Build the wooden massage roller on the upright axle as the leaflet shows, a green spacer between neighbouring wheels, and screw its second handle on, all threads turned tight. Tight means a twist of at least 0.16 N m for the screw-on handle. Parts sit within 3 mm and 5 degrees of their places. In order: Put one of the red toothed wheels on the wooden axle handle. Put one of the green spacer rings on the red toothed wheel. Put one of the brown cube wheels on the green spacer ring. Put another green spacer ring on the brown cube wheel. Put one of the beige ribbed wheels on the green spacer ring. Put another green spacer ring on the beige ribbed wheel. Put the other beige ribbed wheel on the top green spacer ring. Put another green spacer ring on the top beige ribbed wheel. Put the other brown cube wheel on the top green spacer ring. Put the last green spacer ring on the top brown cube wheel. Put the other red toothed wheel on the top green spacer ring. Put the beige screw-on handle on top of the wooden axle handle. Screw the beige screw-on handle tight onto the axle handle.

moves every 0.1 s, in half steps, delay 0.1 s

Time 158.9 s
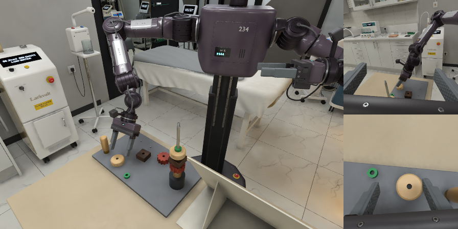C533 R442648404472583451413500550069e433546497 L556550385405507530530521593110e673567423

R486528498500504500500
R496514499
hold
hold
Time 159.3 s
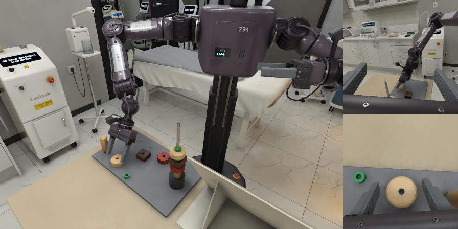C533 R439653404470583452415500552069e433549494 L556550385405507530530521593110e673568423

hold
hold
R502498501
R504496501
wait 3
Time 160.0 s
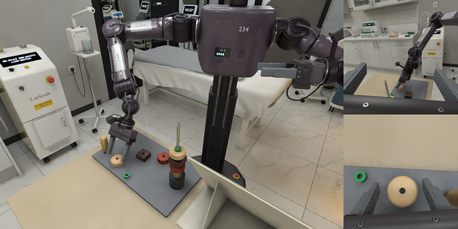C533 R439653404470583452415500552069e433549494 L556550385405507530530521593110e673568423

R499512502
R499522504
R501526504
R499522502500500500460
